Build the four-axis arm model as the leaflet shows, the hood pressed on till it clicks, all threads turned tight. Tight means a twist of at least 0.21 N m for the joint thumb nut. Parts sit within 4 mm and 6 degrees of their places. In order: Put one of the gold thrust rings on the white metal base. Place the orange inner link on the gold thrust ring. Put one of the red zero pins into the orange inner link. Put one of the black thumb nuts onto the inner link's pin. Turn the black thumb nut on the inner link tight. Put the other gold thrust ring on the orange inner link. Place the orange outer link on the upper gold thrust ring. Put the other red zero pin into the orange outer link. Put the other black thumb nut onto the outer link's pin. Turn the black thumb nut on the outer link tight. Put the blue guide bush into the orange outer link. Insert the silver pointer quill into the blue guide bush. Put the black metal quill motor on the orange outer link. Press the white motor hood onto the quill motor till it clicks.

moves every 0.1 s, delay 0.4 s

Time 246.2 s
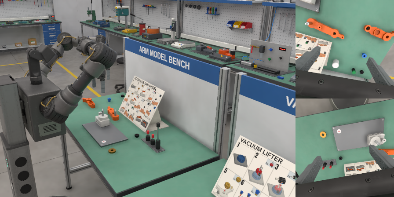C521 R423641661500600500444500583110e443576601 L415658780500600500444500583110e354587761

hold
R500498500 L500498500
R500494500e500494500 L500494500e500494500
R500488500e501487500 L500487500e500487501
R500481500e501481500 L500481500e500481501
R499476499e499478500 L499477500e500478499
R499472499e491471496 L499472500e501476496
R500474500e493473496 L500474500e501477497
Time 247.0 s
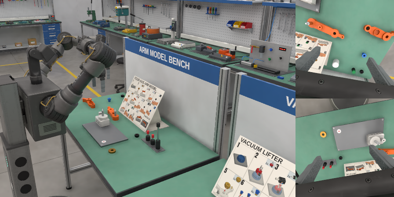C521 R423639661500600500444500583110e442575601 L415656780500600500444500583110e354586761

R500477500e499478500 L500477499e500478499
R500479500e502480501 L500479499e500479500
R501479500e500478500 L500479500e500478500
R500478500e500478500 L500478501e500478500
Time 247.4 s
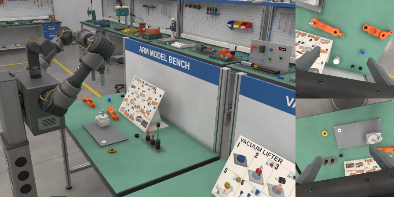C521 R423628661500600500444500583110e441566600 L415645780500600500444500583110e354577760

R499478500e500479500 L499478500e500479500
R499478500e500478500 L500478500e500479500
R500479500e502480501 L500479500e500478500
R500479500e500479500 L500479500e500479500
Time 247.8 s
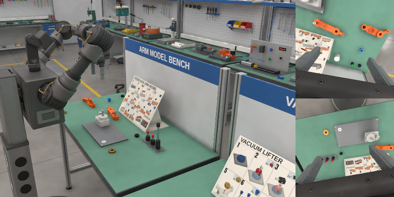C521 R423619661500600500444500583110e441556600 L415636780500600500444500583110e354568760

R501479500e499478499 L500479500e500479500
R500479500e501479500 L500479500e500479500
R499479500e503481502 L499479500e500479501
R500481500e505483503 L500481500e499480502
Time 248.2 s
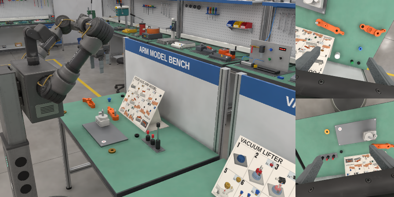C521 R423610661500600500444500583110e441547600 L414627780500600500444500583110e354559760

R500485500e506484502 L500485500e499481504
R500492500e503489500 L500492500e499488503
R500497500e501496500
hold
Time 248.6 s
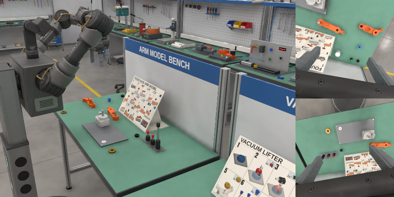C521 R423601661500600501444500583110e441538600 L414618780500600500444500583110e354550760

hold
hold
R505506497500502500460e500500494
R511514494500505500460e501501489
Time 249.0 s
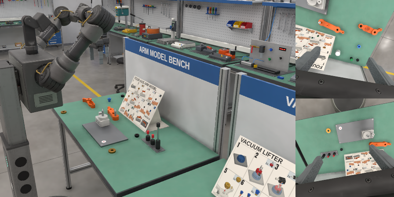C521 R423598661500600500444500583110e443534601 L414616780500600500444500583110e354545761

R519524491500508500460e503502483
R524532488500510500460e503502480
R527539485500512500473e505505481
R527544483500514500500e514514484
R524547483501514500500e522523488
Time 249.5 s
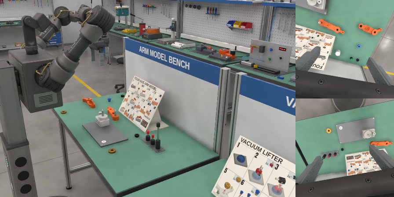C521 R425601660500600500447500585108e443534599 L414616780500600500444500583110e354545761

R520551483501514500500e526529491
R515552483500514500500e525531495
R511552484500514500500
R506554484500515499500
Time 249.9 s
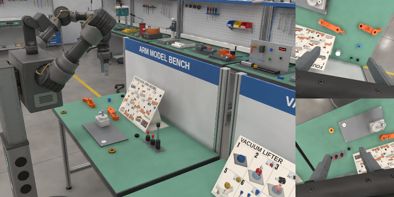C521 R436617654500600500462500593066e446537592 L414615780500600500444500583110e354545761

R502553484500514499500
R500554484500514500500
R500554484500514500500
R500554484500514500500
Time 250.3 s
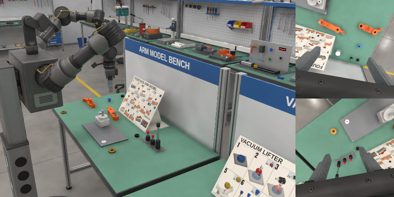C521 R443639647499600500482500598066e457550589 L415616780500600500444500583110e354545761

R499555484500514500500
R499554484500514499500e515543500
R499553485501514499500e511543500
R499554485501515500500e509550494
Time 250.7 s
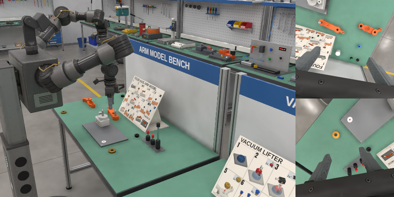C521 R443662640500600500503500600066e466566590 L414615780500600500444500583110e354545761

R499553485500514500500e507556489
R499548486500512500500e504549490
R500542489500511499500e502540491
R500531494500507499500e500531493
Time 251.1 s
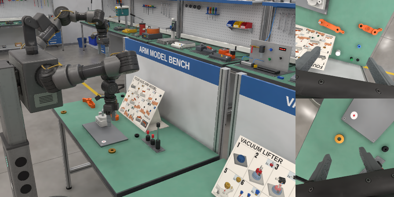C521 R443685634500600500523500597066e472585591 L415615780500600500444500583110e354545761

R499520499501503500500e498525492
R500509501e498514494
R499503500500500500500
R500500500
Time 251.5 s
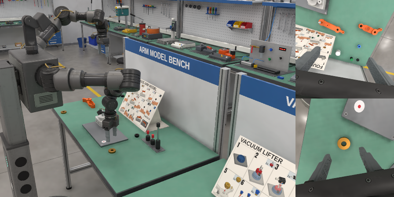C521 R443704629500600500539501592066e474605587 L415615780500600500444500583110e354545761

hold
hold
R500507500
R500515499
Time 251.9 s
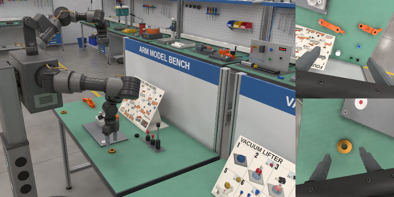C521 R443711628500600500544500590066e474612585 L415616780500600500444500583110e354546760

R500524499
R500527500
R500524500
R499517500
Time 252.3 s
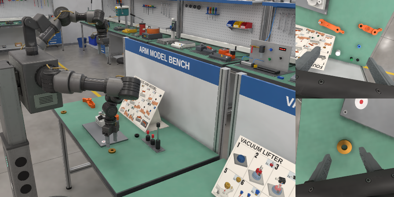C521 R443713628500600500543500590066e474612585 L414615780500600500444500583110e354546760

R499508499
hold
hold
R500500500500500500460
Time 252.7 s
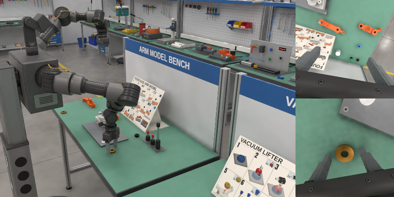C521 R443723628500600499543501590066e473620586 L415615780500600500444500583110e354546760

R501500500500500500460
R500500500500500500460
R500500500500500500460
R500500500500500500460
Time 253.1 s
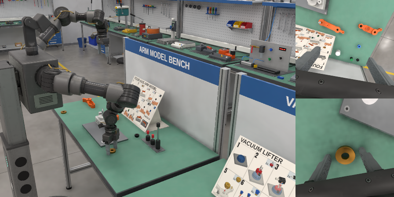C521 R443725627500600500543500590066e473622585 L415615780500600500444500583110e354546760

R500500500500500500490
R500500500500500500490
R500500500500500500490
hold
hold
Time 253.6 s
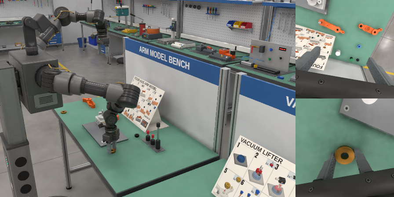C521 R443725627500600500543500590043e473622585 L415615780500600500444500583110e354546760

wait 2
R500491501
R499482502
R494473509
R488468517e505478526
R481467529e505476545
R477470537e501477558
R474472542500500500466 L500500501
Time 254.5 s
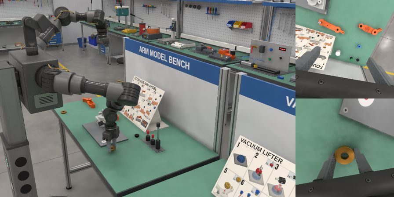C521 R443721628500600500543500590043e473620585 L415615780500600500444500583110e354546760

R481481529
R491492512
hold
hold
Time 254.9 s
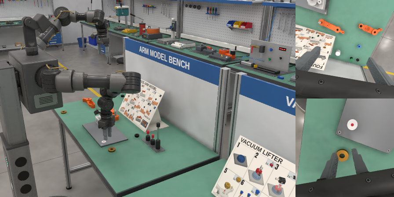C521 R435707641500600500543500590033e475611602 L415615780500600500444500583110e354546760

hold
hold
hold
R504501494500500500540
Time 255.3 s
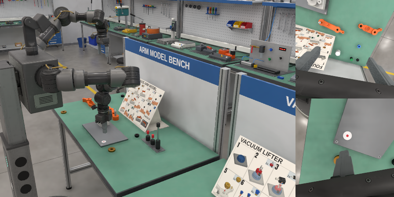C521 R431703646500600500544500590000e473607613 L415615780500600500444500583110e354546760

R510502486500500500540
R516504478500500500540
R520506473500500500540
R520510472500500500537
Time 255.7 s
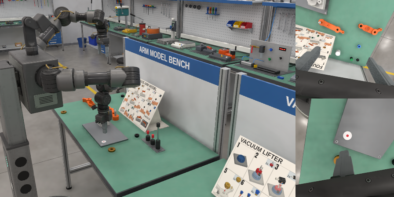C521 R431703646500600500543500590000e473607613 L415615780500600500444500583110e354546760

R517512477
R510514486
R504513495
R500508499
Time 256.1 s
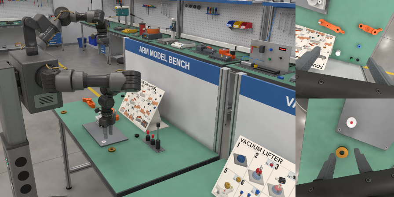C521 R438706637500600500543500590051e475608600 L415615780500600500444500583110e354546760

hold
hold
hold
R501507500
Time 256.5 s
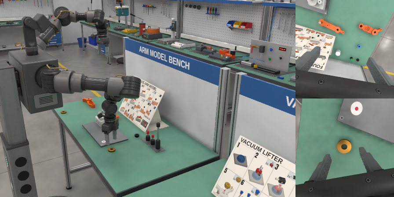C521 R442711631500600500543500590066e474612589 L415615780500600500444500583110e354546760

R501516500
R500523499e498515503
R500527499
R500523499
R500516499
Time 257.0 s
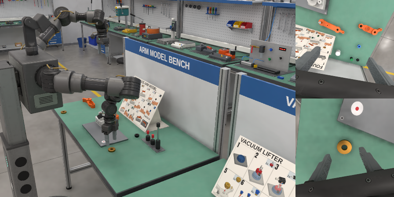C521 R442712631500600500543500590066e474614589 L415615780500600500444500583110e354546760

R500508499
hold
hold
R500500500500500500460
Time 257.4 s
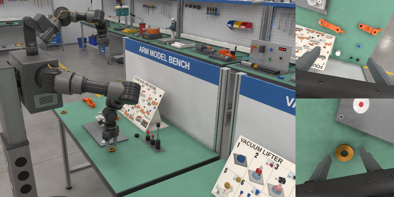C521 R442722631500600500543500590066e473621590 L415615780500600500444500583110e354546760

R500500500500500500460
R500500500500500500460
R500500500500500500460
R500500500500500500460
R500500500500500500490
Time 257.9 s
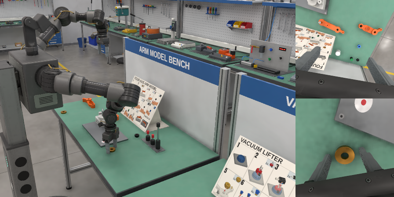C521 R442725631500600500543500590066e473622589 L415615780500600500444500583110e354546760

R500500500500500500490
R500500500500500500490
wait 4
R500492500
R499483502
R495473508
R489468516
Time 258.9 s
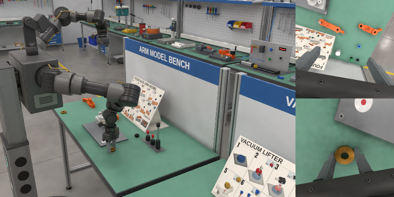C521 R442725631500600500543500590043e473622589 L415615780500600500444500583110e354546760

R482467527
R477471535e500477555
R475472539
R474472540
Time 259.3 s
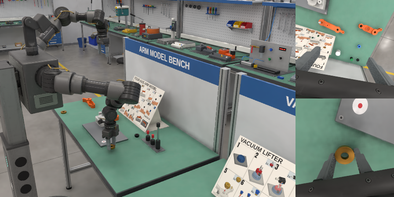C521 R441718632500600500543500590043e474618590 L415615780500600500444500583110e354546760

R475472540
R476474541
R480476544
R483477547
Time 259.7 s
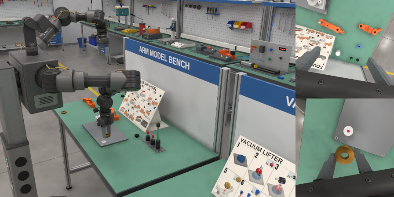C521 R433706645500600500543500590043e474609611 L415615780500600500444500583110e354546760

R487480549e480480538
R490482550
R494485552
R497487552
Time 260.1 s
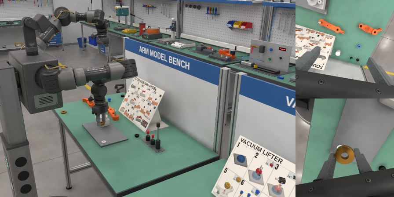C521 R423695663500600500543500590043e468600632 L415615780500600500444500583110e354546760

R499488553
R500490551e475487529
R501494546e474485527
R501499537e477491523
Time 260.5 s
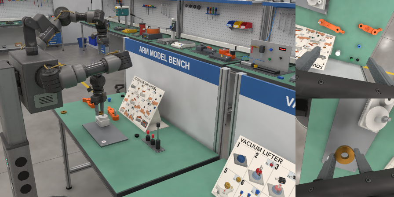C521 R419687684500600499543501590043e459593647 L415615780500600500444500583110e354546760

R500506522e488504514
R500511508e495508507
R501509500e500508502
Re500501500
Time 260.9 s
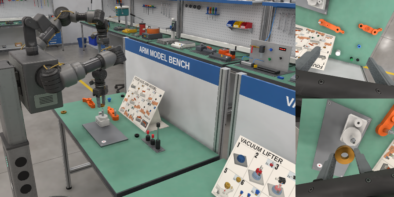C521 R419683705500600499543501590043e449588659 L415615780500600500444500583110e354546760

hold
hold
hold
hold
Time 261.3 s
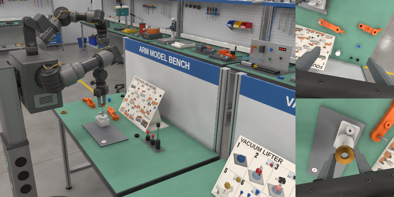C521 R419687711500600500543500590043e446590663 L415615780500600500444500583110e354546760

R500508499
R500516498
R500519498
R500517499
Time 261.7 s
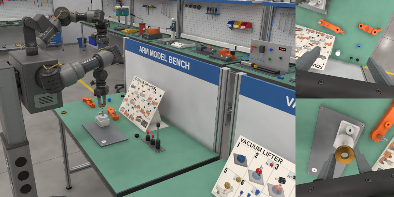C521 R419687711500600500543500590043e446590663 L414615780500600500444500583110e354546760

R500515500
R499515500
R500518500
R500522499
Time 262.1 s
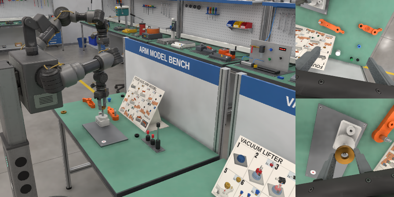C521 R419692710500600500543500590043e446594664 L415615780500600500444500583110e354546760

R500518500
R500512500
R500506500
hold
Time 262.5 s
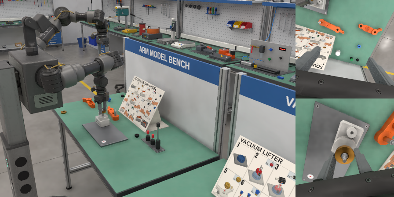C521 R419699710500600500543500590043e446599665 L415615780500600500444500583110e354546760

hold
hold
R500501499500500500515
hold
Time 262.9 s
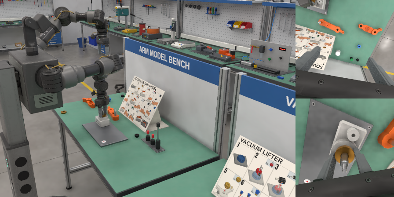C521 R419705710500600500543500590043e445603665 L415615780500600500444500583110e354546760

hold
hold
R500499500 L500501499500501500460
R500493500 L502508497500505500460
R502485499500501500500 L503516495500510500460
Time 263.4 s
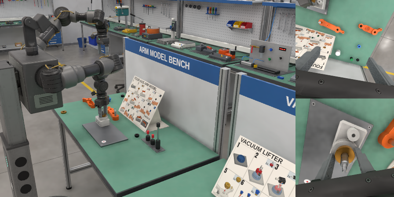C521 R419705710500600500543500590055e445603665 L415615780500600500444500583110e354546760

R511479492500506500500 L504524493500514500461
R521479485500510500500 L505528492500517500500
R531487476500514500500 L506530491500519500500
R540496469500517500500 L507530490500520500500
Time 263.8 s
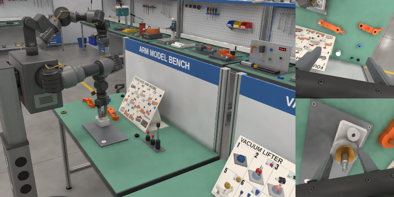C521 R419704710500600500543500590058e445603665 L415617780500600500446500584099e354546761

R543500466500518500500 L506530490500519500500
R543501467500517500500 L506530490500519500500
R543501467499517500500 L505531491500519499500
R543500467499518500500 L505531491500519499500e507518509
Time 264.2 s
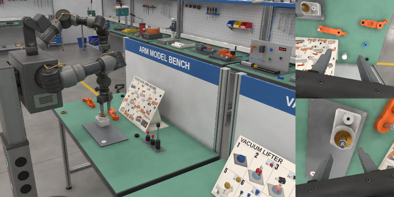C521 R427696705500600500555500584058e452597658 L417628777500600500467500594060e355551764

R543500467500518500500 L505531491500519500500e509523510
R543500467500518500500 L506530491500519500500e510523508
R543501467500517500500 L506530491500518500500e509519504
R544500467500518500500 L505531491500519500500e510520504
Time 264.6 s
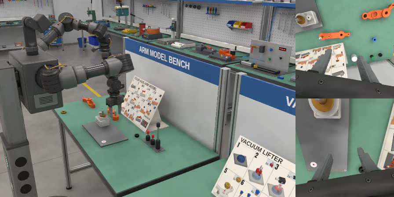C521 R443696692500600500572500570058e463597641 L419639773500600500492500600060e358556767

R543500467500518500500 L505530491500519500500e510522504
R543499467500518499480 L505531491499519500500
R542500468500517499500 L505531491500518500500
R543500467500517500500 L506530491500519499500
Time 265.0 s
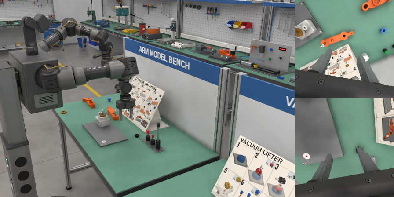C521 R463697677500600500589500546058e470597624 L422654769500600500522500597060e362565770

R543501467500517500500 L505530491500519499500
R541501468500517500500 L505530491500519500500e510523500
R536503472500516500500 L505531491500519500500
R529507479499513500500 L506531491500519500500
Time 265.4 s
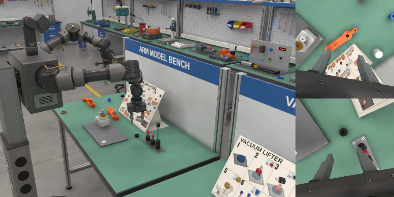C521 R481696663500600500598500521047e474598610 L424667765500600500548500588060e367574771

R517511488499508499500 L506531491500519499500e510525498
R507513495 L505531491500519500500e509526498
R501509499 L504531493500518500500e510522495
L504530494500517500500e509523495
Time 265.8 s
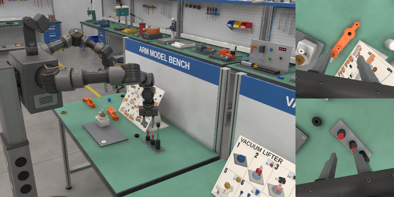C521 R498697650499600500600501497038e474600601 L426680761500600500570500571060e371583770

L503525496500512499500e505523498
L501518498500506499500e501518501
L500509500
L499503500500501500500
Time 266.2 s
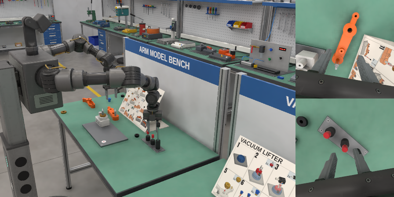C521 R502702647500600499599500490038e475603601 L429693758500600500587500549060e376592768

hold
hold
hold
L500507500
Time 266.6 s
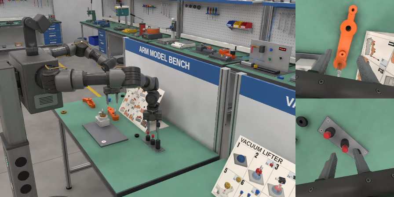C521 R503702647500600500600500490038e475603601 L429701757500600500592500539060e377600768

L500516500
L500527499
L500535499500499500500
L500537499
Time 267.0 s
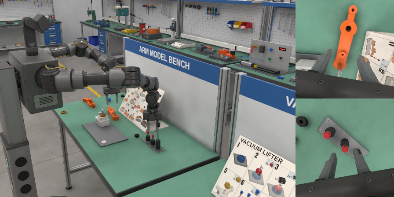C521 R502702647500600500600500490038e475603601 L429701757500600500593500538060e377600768

L500534499
L500527499
L499518499
L500508500
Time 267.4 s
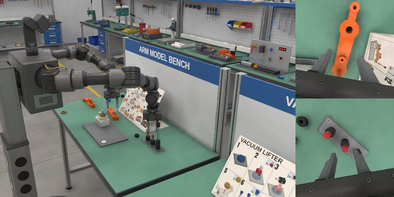C521 R502702647500600500600500490038e475603601 L429711756500600500592500539060e379607766

L500503500
hold
L500500500500500500460
L500499500500500500460
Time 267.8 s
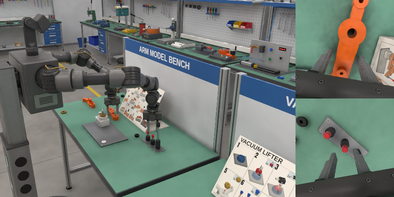C521 R502702647500600500600500490038e475603601 L429722756500600500592500539060e380616764

L499499500500500500460
L500499500500500500460
L500500500500500500461
hold
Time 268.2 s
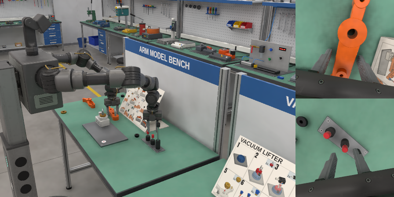C521 R502702647500600500600500490038e475603601 L429724756500600500592500539060e380617764

hold
hold
L500491500
L500481499e499483503
